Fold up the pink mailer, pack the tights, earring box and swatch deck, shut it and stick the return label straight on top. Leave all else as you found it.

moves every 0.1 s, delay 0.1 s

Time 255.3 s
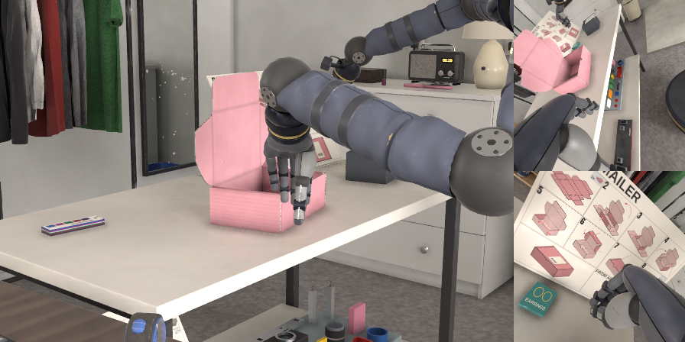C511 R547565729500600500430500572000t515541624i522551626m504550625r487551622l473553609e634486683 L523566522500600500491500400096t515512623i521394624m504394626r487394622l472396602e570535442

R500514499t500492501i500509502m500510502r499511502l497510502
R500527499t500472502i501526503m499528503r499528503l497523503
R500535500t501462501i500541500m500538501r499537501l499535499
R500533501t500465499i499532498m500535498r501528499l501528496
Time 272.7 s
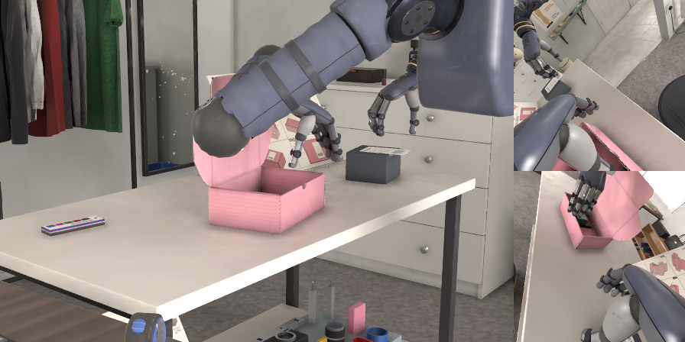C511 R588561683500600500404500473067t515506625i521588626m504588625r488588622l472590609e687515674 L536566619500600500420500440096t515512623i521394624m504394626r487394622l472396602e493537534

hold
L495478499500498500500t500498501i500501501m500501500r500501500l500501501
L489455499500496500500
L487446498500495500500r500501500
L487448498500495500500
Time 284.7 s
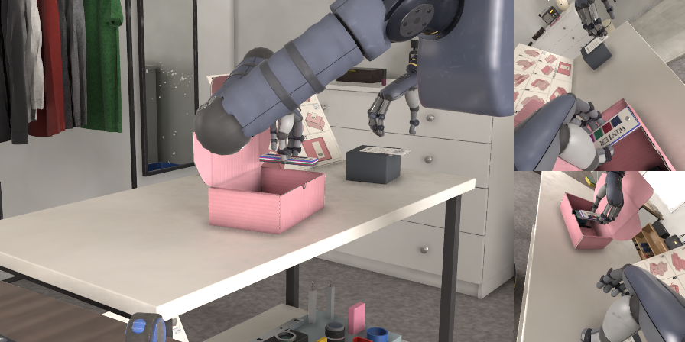C511 R588561683500600500404500473067t515506625i521588626m504588625r488588622l472590609e687516674 L523568637500600500456500410031t516478624i521432626m504431625r487433622l472434609e493538541

hold
hold
L492511504
L486524506
L488533505
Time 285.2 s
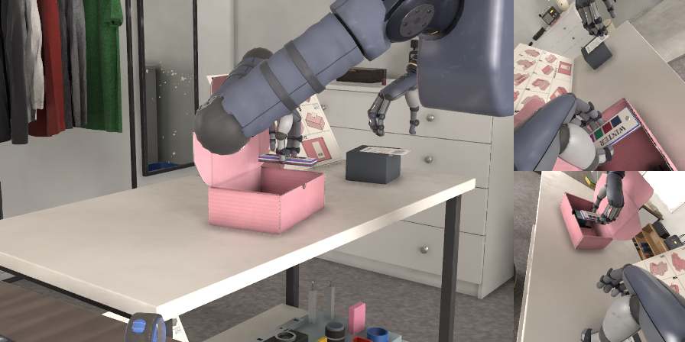C511 R588560683500600500404500473067t515506625i521588626m504588625r488588622l472590609e687516674 L521569638500600500456500410031t516478624i521432626m504431625r487433622l472434609e493538542

L494537502
L499539500
L501536500
L500528500
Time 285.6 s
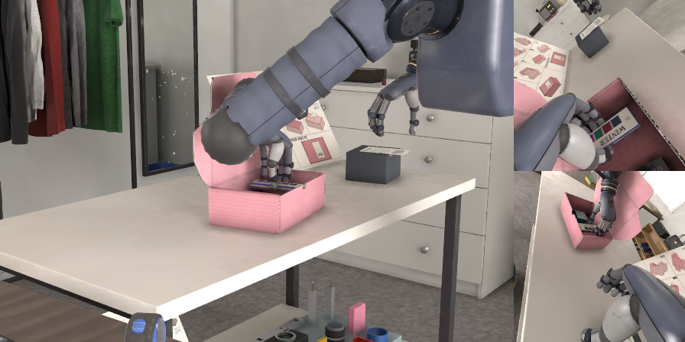C511 R588561683500600500404500473067t515506625i521588626m504588625r488588622l472590609e687516674 L517583639500600500456500410031t516478624i521432626m504431625r487433622l472434609e496542540

L500519500t498487497i500508498r500503499
L500509500t499495500i500503500m500501500r500501500
Lt500501500i500499500m500499500r500499500l500499500
Lt500502500i500498500m500498500r500498500l500497500
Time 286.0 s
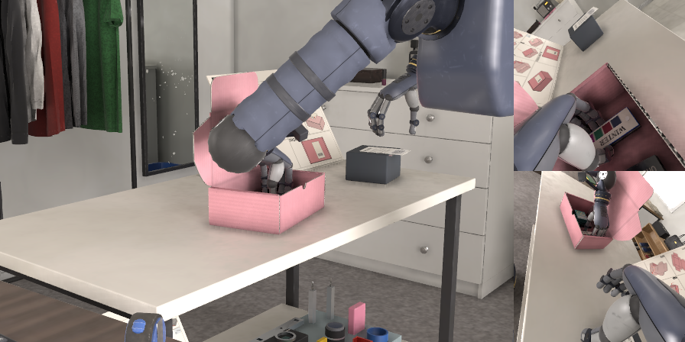C511 R588561683500600500404500473067t515506625i521588626m504588625r488588622l472590609e687516674 L518594639500600500456500410032t516478625i521431626m504431625r487433622l472434609e499545540

Lt500503500i500496500m500496500r500497500l500496500
Lt500504500i500496500m500495500r500496500l500495500
Lt500506500i500492500m500493500r500490500l500488500
Lt500504500r500492500
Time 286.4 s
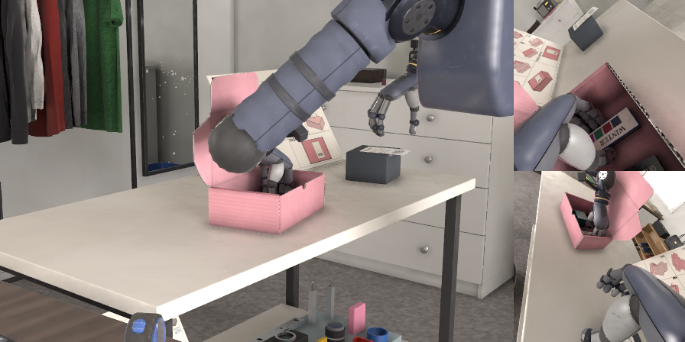C511 R588561683500600500404500473067t515506625i521588626m504588625r488588622l472590609e687516674 L518594639500600500456500410041t516482625i521427626m504427625r487428622l472429609e499545540

Lt499502500m500495500l500492500
hold
Lm500497500
Lt500499500
hold
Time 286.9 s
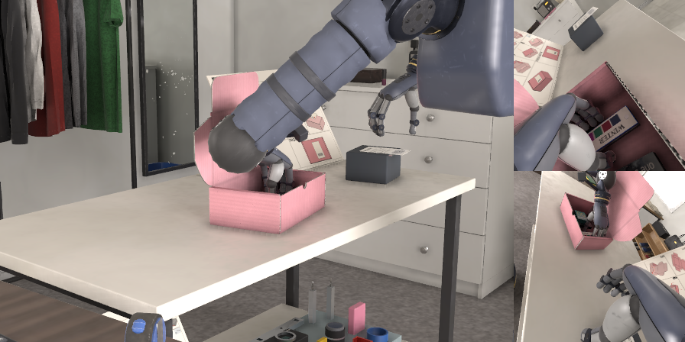C511 R588561683500600500404500473067t515506625i521588626m504588625r488588622l472590609e687516674 L518594639500600500456500410049t515485625i521421626m504421625r487421622l472419609e499545540

hold
hold
Lm501500500
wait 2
L500486500m500501500
L501472500
L501459500
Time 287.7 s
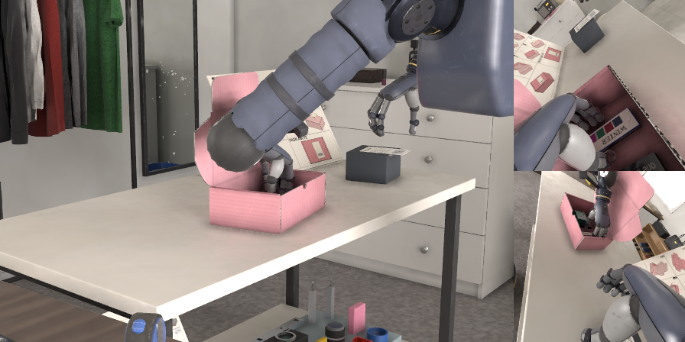C511 R588561683500600500404500473067t515506625i521588626m504588625r488588622l472590609e687516674 L518590639500600500456500410048t515485625i521421626m505421625r487421622l472419609e498544540

L503453498
L508450495
L514452493
L510459495
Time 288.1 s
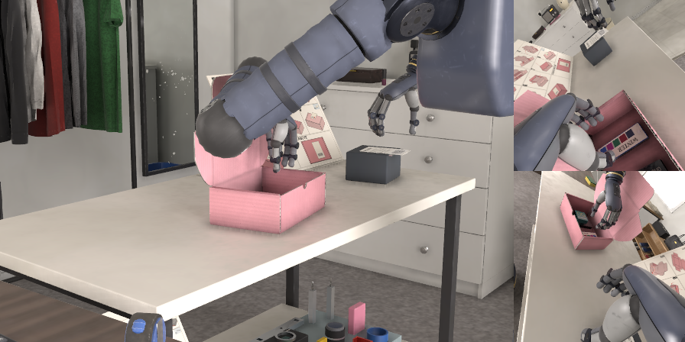C511 R588561683500600500404500473067t515506625i521588626m504588625r488588622l472590609e687516674 L520569638500600500456500410048t515485625i521421626m504421625r487421622l472419609e494539541

L504468498
L500472500
L499474500
L500483500
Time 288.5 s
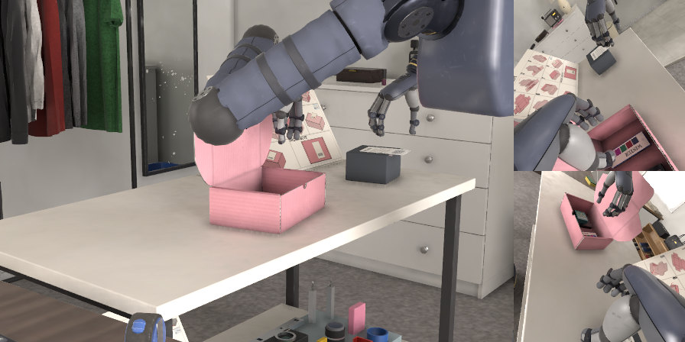C511 R588561683500600500404500473067t515506625i521588626m504588625r488588622l472590609e687516674 L522555637500600500456500410048t515485625i521421626m504421625r487421622l472419609e491534544

hold
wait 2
L500500500
R500495500e500495500 L500495500e500494500
R500487500e500487500 L500487500e499486500
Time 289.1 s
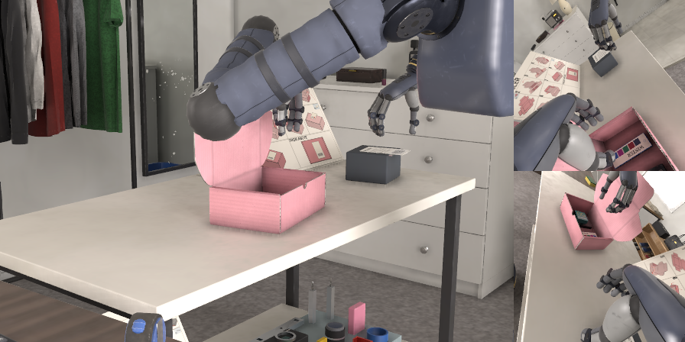C511 R588561683500600500404500473067t515506625i521588626m504588625r488588622l472590609e687516674 L522552637500600500456500410048t515485625i521421626m504421625r487421622l472419609e490533545

R500479500e500481500 L500479500e499480501
R500475499e500478500 L500475499e499478502
R500475499e500478500 L500475500e499478501
R500478500e500479500 L500478500e500479501
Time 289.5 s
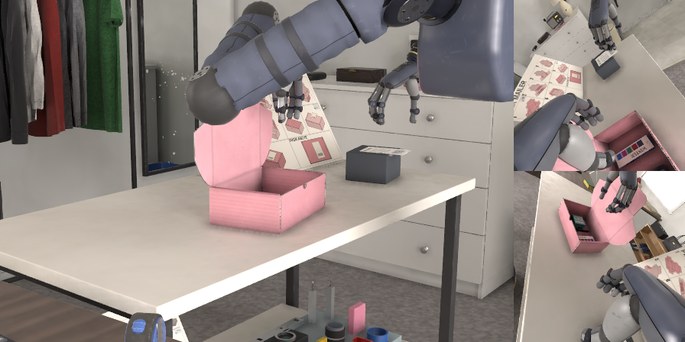C511 R588552683500600500404500473067t515506625i521588626m504588625r488588622l472590609e687508674 L522544637500600500456500410048t515485625i521421626m504421625r487421622l472419609e489525546

R500480500e500480500 L500480500e500480500
R500484500e500481499 L500484500e501482499
R500492500e500487499 L500491500e501487498
hold
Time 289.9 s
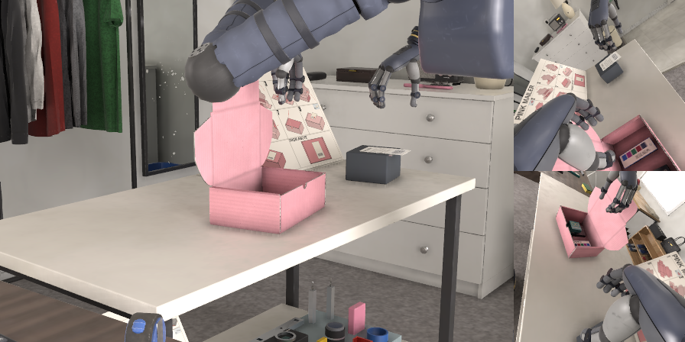C511 R588543683500600500404500473067t515506625i521588626m504588625r488588622l472590609e687499674 L522535637500600500456500410048t515485625i521421626m504421625r487421622l472419609e490516546

R500500500
hold
hold
hold
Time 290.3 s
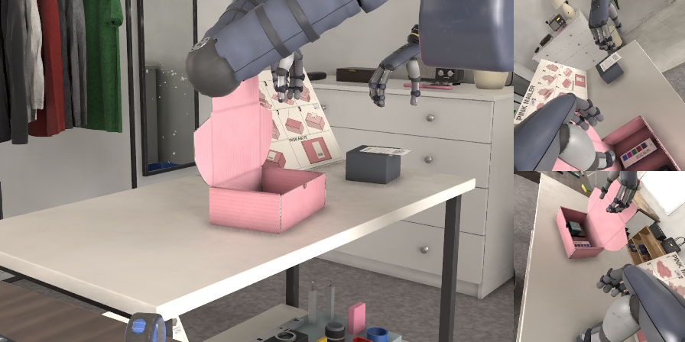C511 R588543683500600500404500473067t515506625i521588626m504588625r488588622l472590609e687498674 L522535637500600500456500410048t515485625i521421626m504421625r487421622l472419609e490515545

B496500508
B487500525
R500499498 L500500498 B478499543
B473499554
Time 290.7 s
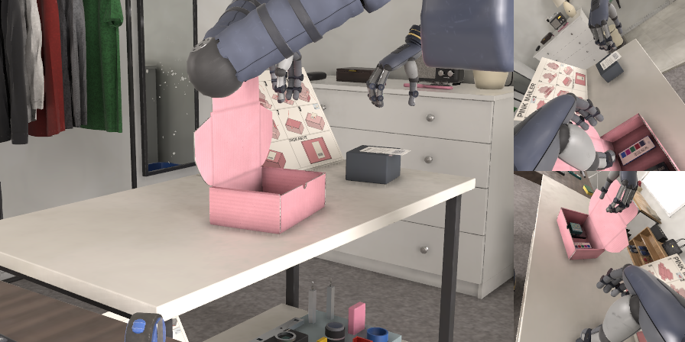C511 R587543682500600500404500472067t515506625i521588626m504588625r488588622l472590609e685498674 L522535635500600500457500410048t515485625i521421626m504421625r487421622l472419609e492515540

R500498495 L500498495 B473499555
B477499546
B485499530
L500501504
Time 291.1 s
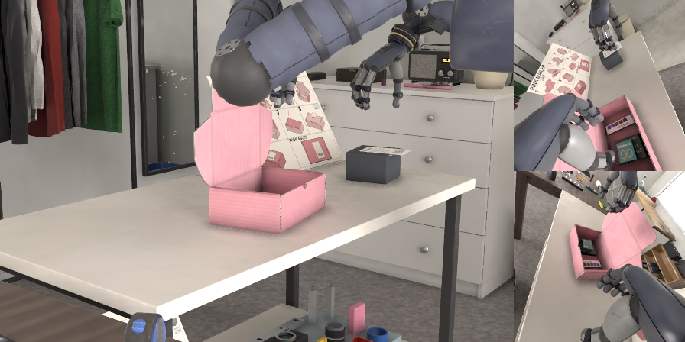C511 R574543665500600500410500456067t515506625i521588626m504588625r488588622l472590609e673498675 L518535608500600501473500404048t515485625i521421626m504421625r487421622l472419609e503515512

R500501504 L500501504
hold
hold
hold
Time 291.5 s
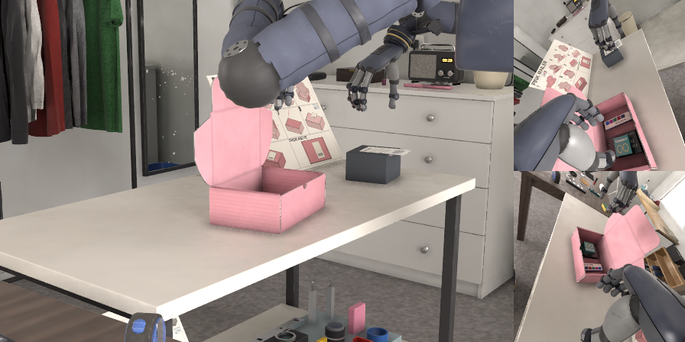C511 R573543664500600500411500454067t515506625i521588626m504588625r488588622l472590609e672498675 L518535606500600500475500403048t515485625i521421626m504421625r487421622l472419609e505515509

hold
hold
hold
R482507488502497501500t500503500i500496500m500495500r500495500l500495500 L492500500502493496500t500495500i500506500m500505500r500505500l500505500
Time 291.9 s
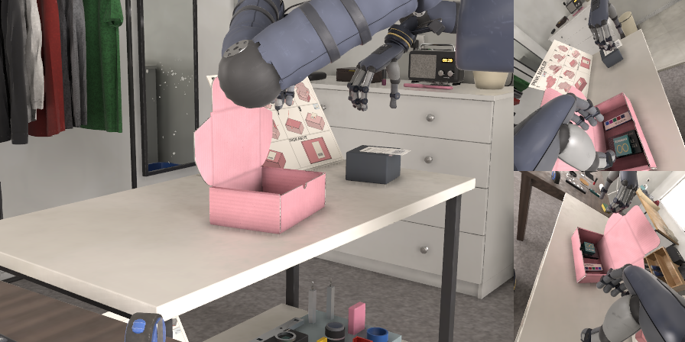C511 R573543664500600500411500454067t515506625i521588626m504588625r488588622l472590609e672498675 L518535606500600500475500403048t515485625i521421626m504421625r487421622l472419609e505515510

R464513475503494501500 L485499498504487492500
R455515469504493501500t500503500i500496500m500495500r500495500l500495500 L481499497504484491500t500495500i500507500m500505500r500505500l500505500
R455515469504493502500t500503500i500496500m500495500r500495500l500495500 L480500497504484491500t500495500i500505500m499505500r500505500l500505500
R457515470504493502500t500503500i500495500m500495500r500495500l500495500 L482500498504484490500t500499500i500502500m499500500
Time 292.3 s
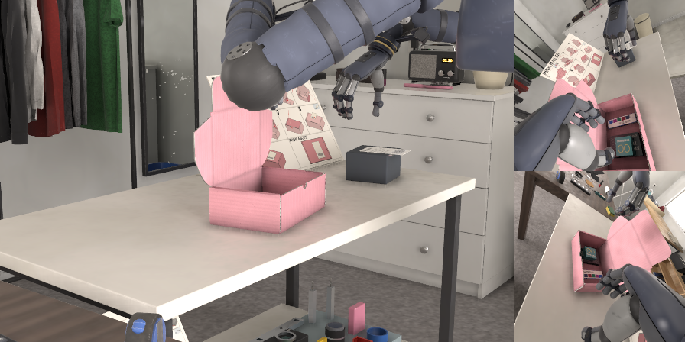C511 R561548656499600504414501448060t515508625i521584626m504583625r488583622l472584609e659505675 L513534606509600505491506401038t515480625i521427626m505426625r487426622l472424609e506516505

R458515471504493502500t500503500i500495500m500495500r500495500l500495500 L484499499505484490500t500494499i500505499m500502500
R458515471504493503500t500504500i500495500m500495500r500495500l500495500 L484499499505484491500t500498500i500501500m500502500
R457515470504494503500t500504500i500495500m500495500r500495500l500495500 L483499498504484491500t500494499i500503499
R457516470504494502500t500504500i500495500m500495500r500495500l500495500 L483500497504484491500t500501500i500499500
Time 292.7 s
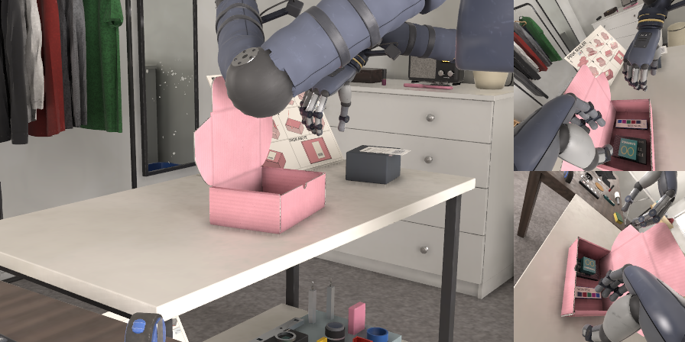C511 R545553645496600508420502441052t515511625i521579626m504578625r488578622l472579609e639513671 L507534606520597514513511401031t515476624i521432625m504428625r487430622l472428609e508517500

R459517471504493502500t500504500i500494500m500495500r500495500l500495500 L483500497504484491500t500501500
R464522475503494502500t500505500i500494500m500495500r500495500l500495500 L483500498504484491500
R472526480503496502500t500505500i500494500m500495500r500495500l500495500e473507482 L483499498504484491500
R485519489t500506500i500494500m500495500r500495500l500495500 L484499498504484491500
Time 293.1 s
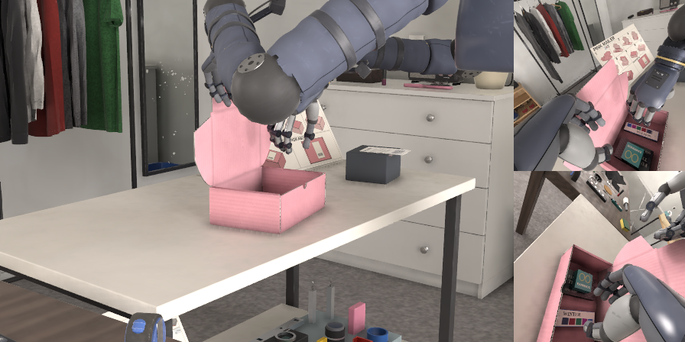C511 R524562631492599514426504432039t515517625i521571626m504571625r488571622l472571609e620517663 L499534605529592527541514410030t515475624i521431625m504430625r487430622l472428609e510519496

R496507497501499501500t500506500i500494500m500495500r500495500l500495500 L484499498505484491500
Rt500506500i500494500m500495500r500495500l501495500 L485500499505484491500
Rt500506500i500494500m500495500r500495500l501494500 L485500499504484491500
Rt500506500i500494500m500495500r500495500l500495500 L484500498504485491500
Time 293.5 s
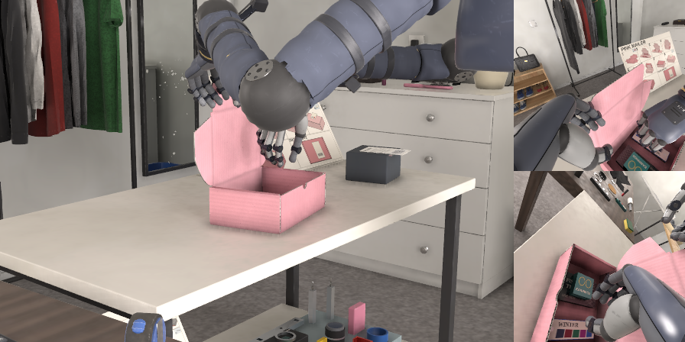C511 R520567628491598516428504431025t515524625i521564626m504564625r488565622l472565609e616518660 L492533605533585541563512423030t515476624i521431625m504430625r487430622l472428609e513521493

Rt500506500i500495500m500495500r500495500l500495500 L484500497504485491500
Rt500506500m500495500r500495500 L484500497504484491500
Rt500506500 L484502498504484491500
Rt500506500 L486509499504486492500
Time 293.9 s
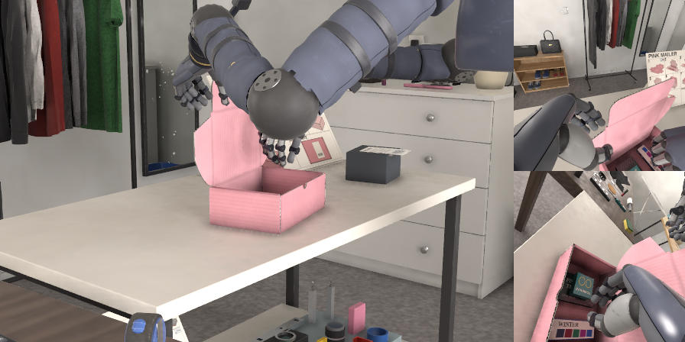C511 R520567628491598515428504431012t515531625i521557626m504558625r488558622l472559609e617518660 L485533604534577554580506441030t515476624i521431625m504430625r487430622l472428609e516524492

Rt500506498i500497499m500498499 L489516499503488494500
Rt500503500i500499500m500499500 L494513499501493497500
Rt500501500
Ri500501500m500501500 L500500500500500500500
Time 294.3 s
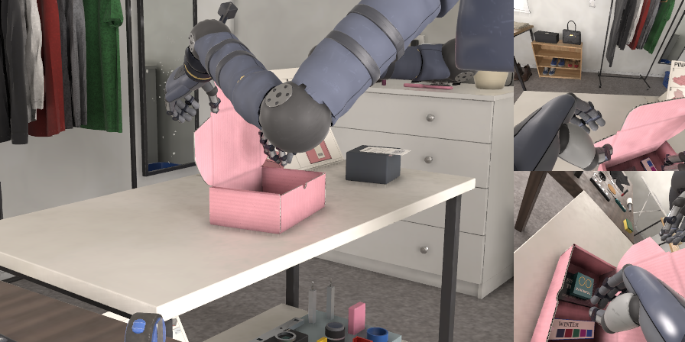C511 R520567628491598515428504431003t515537624i521555625m504556625r488557622l473559609e617518660 L480538604531572562589501455030t515476624i521431625m504430625r487430622l472428609e520528492

hold
R500503500 L500501500r500503500l501503500
R500521501 L500508500t500493498i500504499m500502499
R501541502 L500517500t500497500i500503500m500503500r500504500l500503500
R501549502 L500521500t500494499i500503500m500501500l500503500
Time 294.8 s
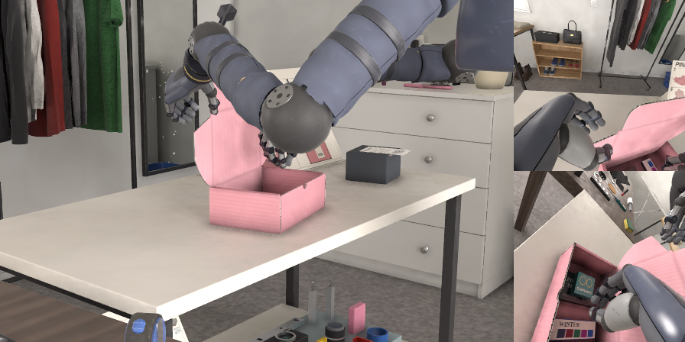C511 R520571628491598515428504431004t515537625i521556625m504557625r488557622l473559609e617520659 L480539604531572562590501455028t515474624i521432625m504431625r487432622l473430609e520528492

R500545501 L500521500t501487496i500507498m500504499r500504500l500504500
R500537500 L500521500t500498500i500504500m500505500l500504500
R501529500 L500520500t499501502i500503501r500506500l500505500
R500523500500500501500 L501512500t499504503m500503501r500506500l500505500
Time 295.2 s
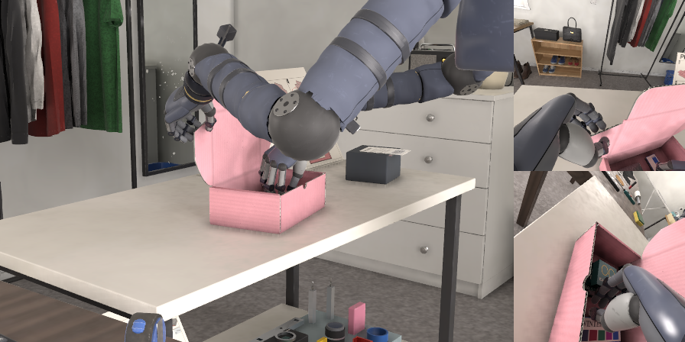C511 R521588629491598515428504431004t515537625i521556625m504557625r488556622l473559609e617526653 L480547604531572562589500455014t516465622i521438624m504434624r487436622l472433609e523530492

R501519500 L500504500t500499501i500504500m500504500r500506500l500505500
R503518500m500504503 Lt500495500i500506500m500505500r500506500l500506500
Ri501505502 Lt500495500i500506500m500505500r500506499l500506500
Ri501506502m500501501 Lt500495500i500506500m500505500r500500499l500506500
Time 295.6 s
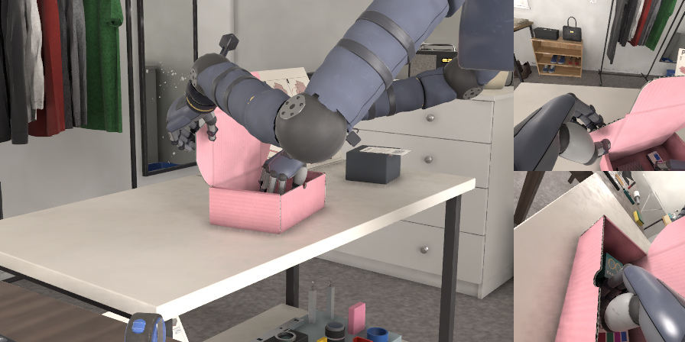C511 R520594629488598515427502431001t514537624i520552624m504556625r488556622l473558609e616528651 L481551604530572562589501455010t515466624i521441626m504440625r487443622l472440609e524531492

Ri501508503 L498501501500499499500t500495500i500506500m500505500l500504500
Ri501509503 L502501500500492499500t500495500i500504500m500505500
Ri501510503 L505502500500485500500i500501499m500505500
Rm499501500 L507502500500482500500t501486495i499510496m501503498r501501500l501504500
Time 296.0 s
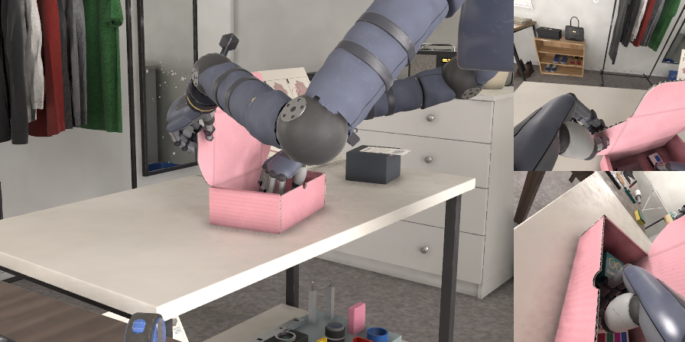C511 R520594629489598515427503431002t514537624i521551624m504556625r488556622l473558609e616527651 L481551603528572564592500460001t515462625i521446627m504446626r487443621l472446609e525533492

Ri501512504 L507502500500481499500t504473487i499515493m501506496r501503499
Ri502512504 L507502501500481499500t506464480i499518491m501509494r501504499
Ri502513504 L507501502500481500500
Rt502501500i502515504 L507501502500480500500t506464481i498519491m500511495l500501500
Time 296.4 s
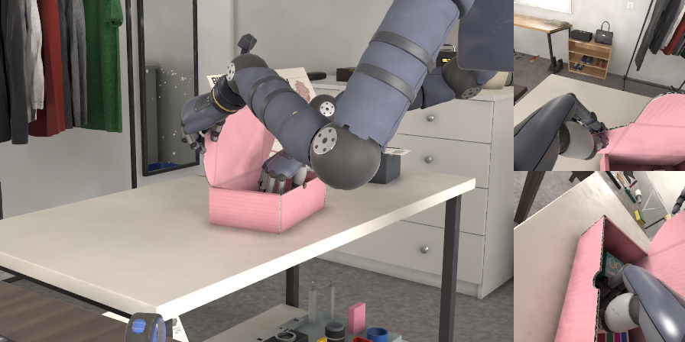C511 R520594629489598516428503431002t515537624i521551624m503556625r488556622l473558609e616527651 L483551602510572569599500486000t514460624i521450626m504446625r488443621l473450610e537542497

Ri502516504m501500500 L507501502500480499500i499521490m500512494r500505498
L508500503500481499500t507466482r500506498
R503516500i501517505 L508501504500481499500e523511527
Ri501518505 L508501506500481499500e513506523
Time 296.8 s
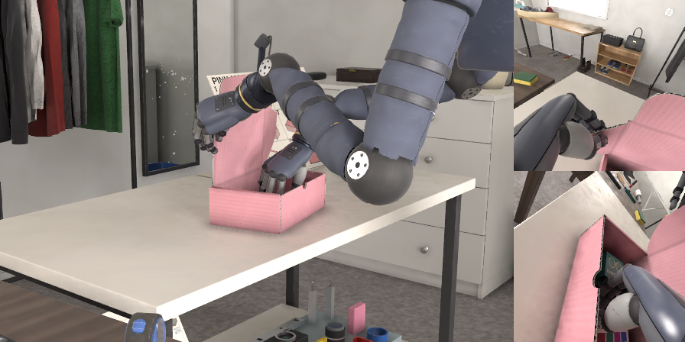C511 R520594629489598515428503431002t515537624i521552624m504557625r488556622l473558609e616527651 L486551602489572569599501515000t514459624i521448626m502446626r487443622l473451610e551549507

L509500507500481499500e502502519
Ri502520505 L510501509500481499500e496499520
Ri502521505 L511501512500481500500e493498523
Rt502501500i502522505 L512501515500481500500e490497528
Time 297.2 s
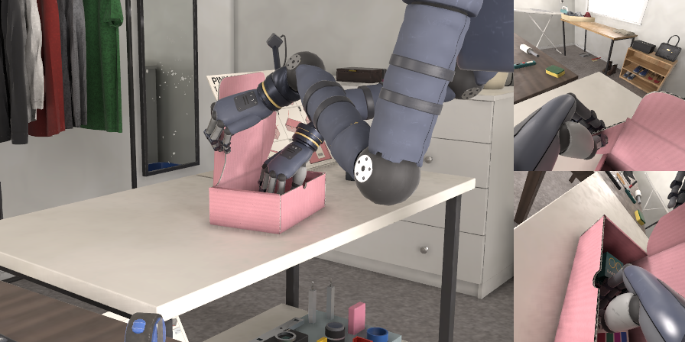C511 R520594629489598515428503431002t515537624i521552624m504556625r488556622l473558609e616527651 L489552603471572563591500542000t514459624i521448626m502446625r487445621l473451610e553551515

Ri502523505m499500500 L511500517500483499500t505474488i499518492m502508496r500502499e495497532
Ri502524505 L507500514500490499500t501491497i500507498m501502499r500499500e500498524
L503501509500497499500t499501500i501501499m500499500r500497501l500499500
Ri502525505 Lt499503500i501501499m499497500r500495501l500497500
